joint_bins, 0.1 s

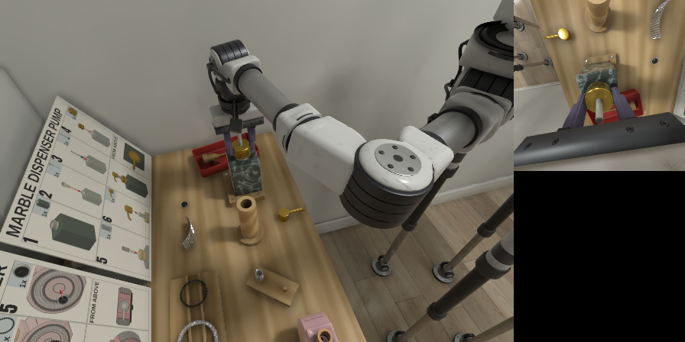R joints -53 95 85 107 83 94 12, 722 -8 157, 0 1 -100, 92 39 0, 44. Torso joints 636. Base. Camera 604 512 644, 11 -67 -74, -99 -10 -6

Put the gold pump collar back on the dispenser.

129 128 128 129 130 129 166 79 128 128 128 128
